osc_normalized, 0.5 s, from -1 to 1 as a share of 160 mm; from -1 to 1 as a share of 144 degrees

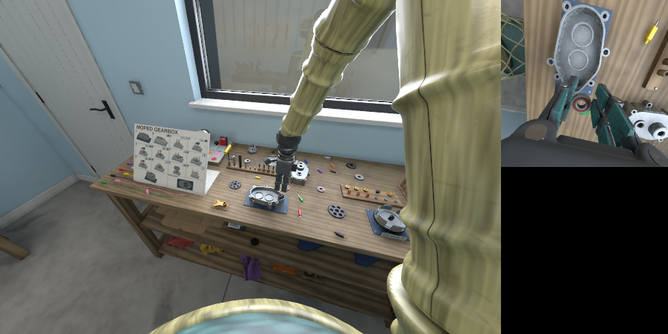R 643 -214 105, 0 -1 -100, 89 -45 0, 34. Base. Camera 136 -11 619, 78 -10 -62, -13 -99 0

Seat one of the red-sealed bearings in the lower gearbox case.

[0.001, 0.398, -0.095, 0.001, 0.000, 0.027, 0.98, 0.000, 0.000, 0.000]
